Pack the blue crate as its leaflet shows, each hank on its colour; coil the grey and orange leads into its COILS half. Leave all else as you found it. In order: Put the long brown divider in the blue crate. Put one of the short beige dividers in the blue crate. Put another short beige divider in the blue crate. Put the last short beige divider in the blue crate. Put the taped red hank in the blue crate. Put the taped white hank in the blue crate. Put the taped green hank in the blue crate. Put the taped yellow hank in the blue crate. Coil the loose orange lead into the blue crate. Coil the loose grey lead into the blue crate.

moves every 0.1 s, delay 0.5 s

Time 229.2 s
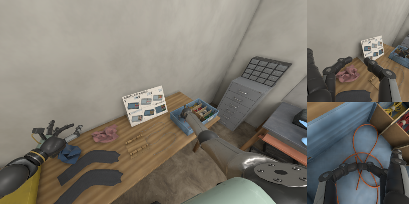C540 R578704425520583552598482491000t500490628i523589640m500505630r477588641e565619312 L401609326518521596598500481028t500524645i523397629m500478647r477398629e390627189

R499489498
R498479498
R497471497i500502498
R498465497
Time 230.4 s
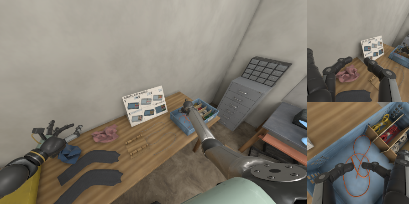C540 R576681424520583552598482491016t500482629i523598633m500516631r477602629e569625304 L401609326518521596598500481028t500524645i523397629m500478647r477398629e390627189

Ri500502498
hold
B499497500
Ri500501499 B496488500
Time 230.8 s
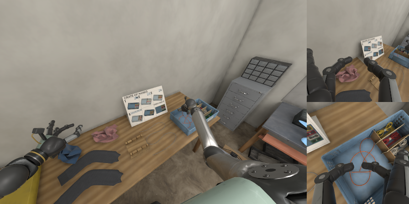C540 R570673419510582556599486504016t500482629i523598633m500516631r477602629e570630297 L401609326518521596598500481028t500524645i523397629m500478647r477398629e390627189

B493473500
B489459499
B486450499
B485447499
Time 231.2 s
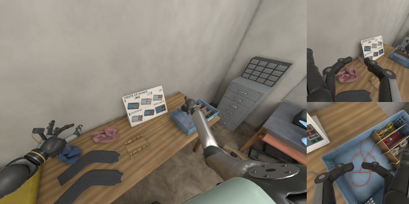C540 R570673419509583556599486504016t500482629i523601630m500516631r477602629e570630297 L401609326518521596598500481028t500524645i523397629m500478647r477398629e390627189

B486451499
B488460499
B492473500
B498490500
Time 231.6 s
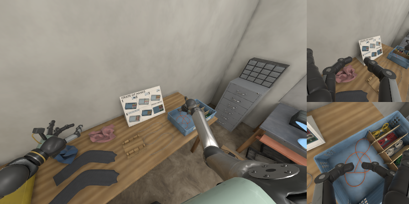C540 R572673419510582556599485504016t500482629i523602629m500516631r477602629e573630297 L402610326518521596598500481028t500524645i523397629m500478647r477398629e393627190

hold
hold
hold
hold
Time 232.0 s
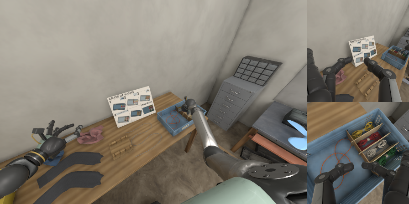C540 R569674419509583556599486504016t500482629i523602629m500516631r477602629e567630297 L400609326518521596598501481028t500524645i523397629m500478647r477398629e388627189

hold
hold
hold
hold
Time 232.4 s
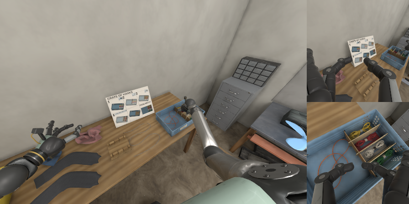C540 R570673419509583556599486504016t500482629i523602629m500516631r477602629e570630297 L400610326518521596598500482028t500524645i523397629m500478647r477398629e391627189

hold
R484497484502489503500
R469496468505478507500
R462496461506474508500
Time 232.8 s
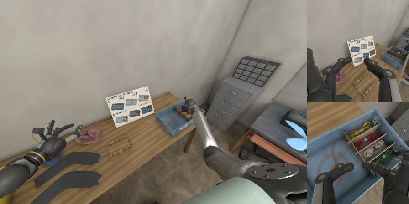C540 R570673419509583556599486504016t500482629i523602629m500516631r477602629e569630297 L400609326518521596598501481028t500524645i523397629m500478647r477398629e390627189

R461496462505474507500e472513480
R458499462505473507500e474508487
R459501463505473508500e479504494
R458503462505473508500
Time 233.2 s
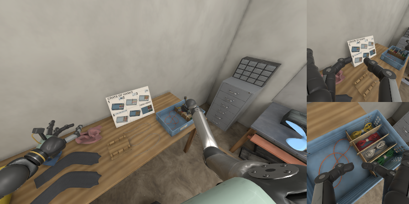C540 R567673416504582557599488511016t500482629i523602629m500516631r477602629e568632294 L401609326518521596598500481028t500524645i523397629m500478647r477398629e390627189

R459503463504473508500e502500499
R458505464503473505500e520500497
R459507464502473501500e531500496
R460508466500475494500e532497499
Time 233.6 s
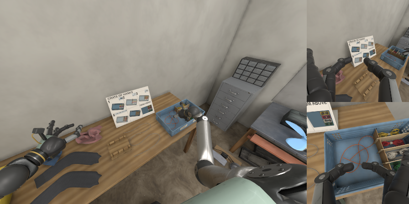C540 R550671401473576560589495546016t500482629i523602629m500516631r477602629e556639284 L401609326518521596598500481028t500524645i523397629m500478647r477398629e390627190

R460509467499477487500e531493505
R461511468499479483500e527490512
R460513468499478482500e522487520
R460514468499478482500e514484528
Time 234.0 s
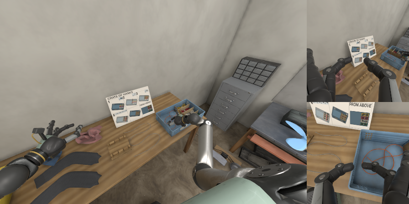C540 R531672385445568548564498576016t500482629i523602629m500516631r477602629e556640281 L401609326518521596598500481028t500524645i523397629m500478647r477398629e390627189

R462516468498479482500e505482533
R461517467498479482500e495481537
R462517468499480482500e483480538
R462517468499480482500e473478539
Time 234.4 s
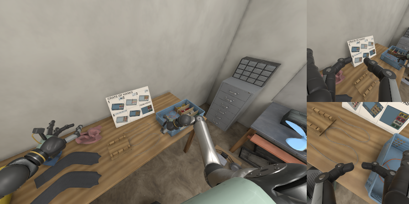C540 R513677371444578529534490593016t500482629i523602629m500516631r477602629e569638282 L400609326518521596598500481028t500524645i523397629m500478647r477398629e390627189

R463517468499480483500e465473541
R463517468499480483500e455468541
R465517469499480483500e444468534
R478511480499487488500e457478520
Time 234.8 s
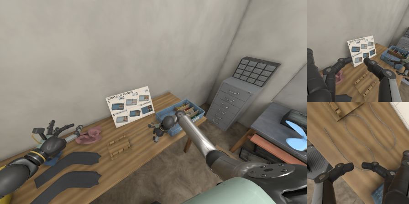C540 R496684357462592512499487599016t500482629i523602629m500516631r477602629e571631295 L401609326518521596598500481028t500524645i523397629m500478647r477398629e390627189

R493503491500495495500e482491507
hold
hold
hold
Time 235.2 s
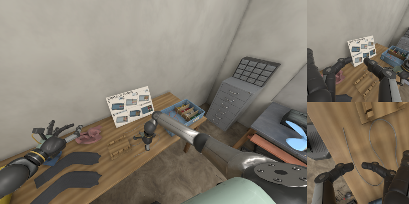C540 R480692344485599503467493594016t500482629i523602629m500516631r477602629e558620312 L401609326518521596598500481028t500524645i523397629m500478647r477398629e390627189

R500500499
R499501499
hold
R501500500
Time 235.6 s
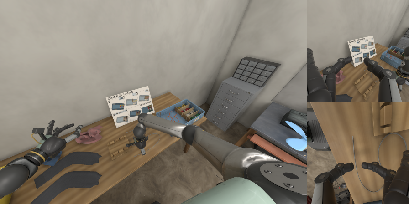C540 R475695339496600502456497590016t500482629i523602629m500516631r477602629e548614317 L401609326518521596598500481028t500524645i523397629m500478647r477398629e391627189

hold
hold
R501499499
R499504497t500501500
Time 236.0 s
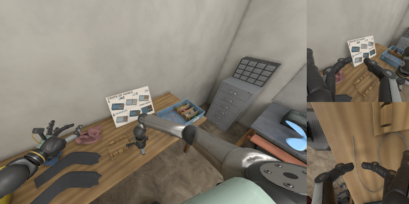C540 R475695339496600501456497590016t500482629i523602629m500516631r477602629e547614317 L401609326518521596598500481028t500524645i523397629m500478647r477398629e391627189

R497513493e496499500
R495520490499500501500e495500500
R495521491e495503497
R497518493
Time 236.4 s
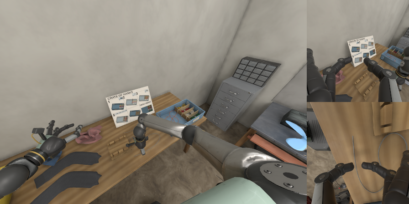C540 R475696339496600501456497590016t500482629i523602629m500516631r477602629e547614317 L401609326518521596598500481028t500524645i523397629m500478647r477398629e391627189

R499513496
R500509498
R501508498
R502506499
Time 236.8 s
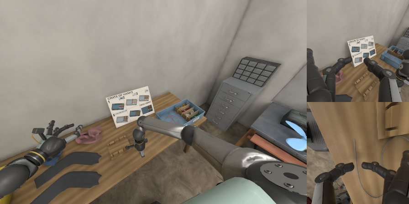C540 R473701336496600501456498590015t500483629i523602629m500516631r477602629e546614317 L401609326518521596598500481028t500524645i523397629m500478647r477398629e391627189

R501503500
R501502500
hold
Rt500499501
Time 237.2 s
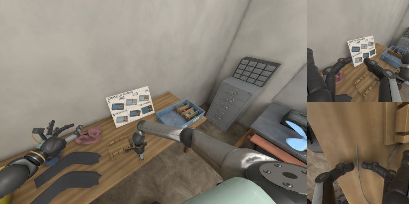C540 R472707335495600500456498590015t500483629i523602629m500516631r477602629e544616315 L401609326518521596598500481028t500524645i523397629m500478647r477398629e391627189

Rt500502501m500497500
Rt500504501m500495500
hold
Rm500495501
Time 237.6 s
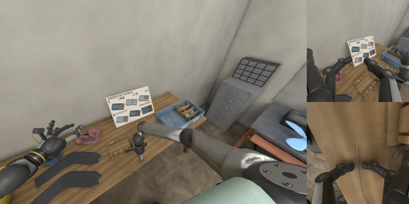C540 R472709335495600500456498590015t500483628i523602629m500516630r477602629e544617315 L401609326518521596598500481028t500524645i523397629m500478647r477398629e391627190

Rt500503501m500496501
Rm500496501
Rt500503501m500495500
Rt500503501m500495500
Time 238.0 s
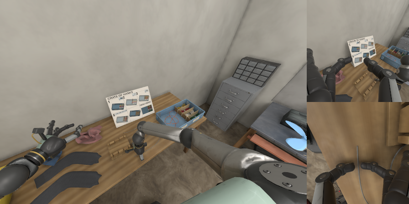C540 R472709335495600500456498590010t500485628i523602629m500513630r477602629e544617315 L401609326518521596598500481028t500524645i523397629m500478647r477398629e391627190

Rt500504500m500495500
Rm500495500
Rt500504500m500495500
Rt500499500m500499499
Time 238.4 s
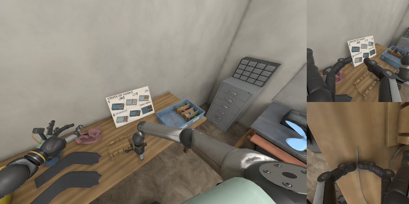C540 R472709335495600500456498590002t500488628i523602629m500508630r477602629e544617315 L401609326518521596598500481028t500524645i523397629m500478647r477398629e391627189

Rt500502498i500497503m500495497r500497503
Rt500503498i500494505m500494496r500495505
Rm500494497r500494505
Ri500494505r500494505
Ri500494505r500494505
Ri500493505r500494505
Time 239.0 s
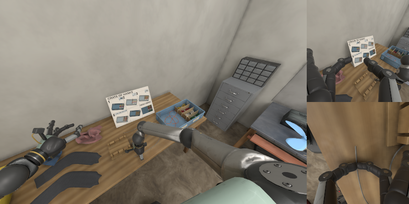C540 R472708335495600500456498590000t500490629i523602629m500504631r477602629e544616315 L401609326518521596598500481028t500524645i523397629m500478647r477398629e391627190

Ri500494504r500494505
Ri500496503
Ri500494504
hold
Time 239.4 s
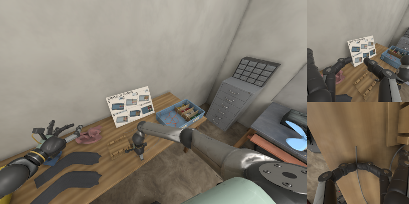C540 R472709335495600500456497590000t500490628i523597634m500504630r477598633e544617315 L401609326518521596598500481028t500524645i523397629m500478647r477398629e391627189

Ri500496503
Ri500495504
R503499498
R503494498i500497502
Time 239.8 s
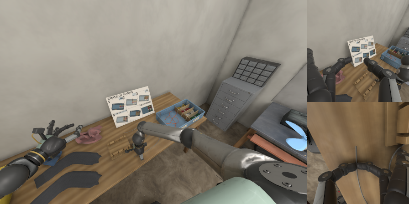C540 R471709335495600501456496590000t500489628i523594636m500504630r477596635e544617315 L401609326518521596598500481028t500524645i523397629m500478647r477398629e391627189

R502487499499501500500r500496503
R501480500500505502500
R502471501501509506500e519494507
R504461501501513511500e533490509
R506452503502517515500e545492504
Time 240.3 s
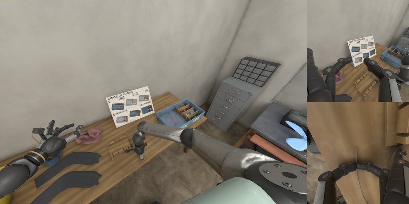C540 R472708335494600502456496590000t500490629i523593637m500504631r477595636e545617315 L401609326518521596598500481028t500524645i523397629m500478647r477398629e391627189

R508443505503521521500e556496496
R510438507504522526500e565500486
R511435510506522530500e571502474
R510447509506517526500
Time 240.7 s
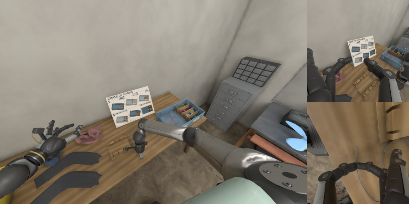C540 R472700335491600503462494593000t500490629i523588641m500504631r477591638e550615316 L401609326518521596598500481028t500524645i523397629m500478647r477398629e391627189

R506471505504509514500
hold
R498500501500500501500
hold
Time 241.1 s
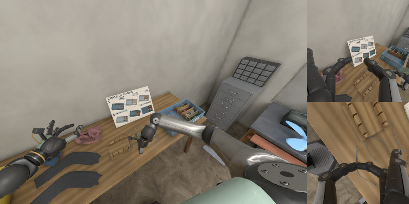C540 R474676337464592514495483598000t500490629i523588641m500504631r477591639e573613314 L401609326518521596598500481028t500524645i523397629m500478647r477398629e391627189

hold
R502499498
hold
R503499499
